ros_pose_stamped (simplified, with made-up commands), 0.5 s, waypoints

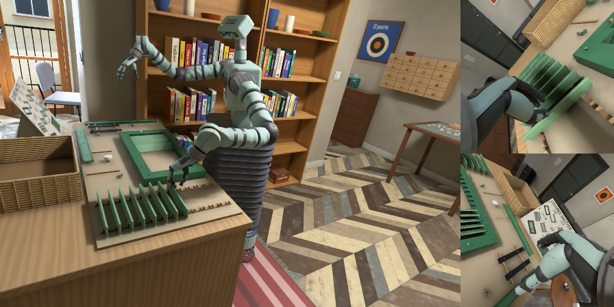R 613 -24 300, 0 0 -100, 70 72 0, 81, tips 13 -10 103, 18 89 104, 3 90 105. L 300 679 91, 0 0 -100, -91 -41 0, 13, tips 13 -27 104, 20 -52 105, 5 -52 105. Base. Camera 275 1520 600, -15 -90 -40, -99 11 13
right_pose: {position: {x: 0.6131, y: -0.0244, z: 0.3004}, orientation: {x: -0.375, y: -0.927, z: 0.001, w: 0.001}}
right_gripper: {position: 0.0806}
right_thumb: {thumb_x: 0.0127, thumb_y: -0.0104, thumb_z: 0.1033}
right_index: {index_x: 0.0178, index_y: 0.0891, index_z: 0.1042}
right_middle: {middle_x: 0.0034, middle_y: 0.0897, middle_z: 0.1053}
left_pose: {position: {x: 0.2996, y: 0.6791, z: 0.0911}, orientation: {x: -0.839, y: 0.544, z: -0.001, w: 0.000}}
left_gripper: {position: 0.0125}
left_thumb: {thumb_x: 0.0126, thumb_y: -0.0267, thumb_z: 0.1043}
left_index: {index_x: 0.0203, index_y: -0.0516, index_z: 0.1054}
left_middle: {middle_x: 0.0054, middle_y: -0.0522, middle_z: 0.1054}
base: {forward: 0.0000, left: 0.0000, turn_left: 0.000}

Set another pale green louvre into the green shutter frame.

right_pose: {position: {x: 0.6131, y: -0.0244, z: 0.3005}, orientation: {x: -0.375, y: -0.927, z: 0.001, w: 0.001}}
right_thumb: {thumb_x: 0.0126, thumb_y: -0.0103, thumb_z: 0.1033}
right_index: {index_x: 0.0178, index_y: 0.0890, index_z: 0.1043}
right_middle: {middle_x: 0.0034, middle_y: 0.0896, middle_z: 0.1053}
left_pose: {position: {x: 0.2991, y: 0.6793, z: 0.0479}, orientation: {x: -0.837, y: 0.547, z: 0.002, w: 0.000}}
left_gripper: {position: 0.0184}
left_thumb: {thumb_x: 0.0126, thumb_y: -0.0237, thumb_z: 0.1043}
left_index: {index_x: 0.0203, index_y: -0.0546, index_z: 0.1054}
left_middle: {middle_x: 0.0054, middle_y: -0.0552, middle_z: 0.1054}
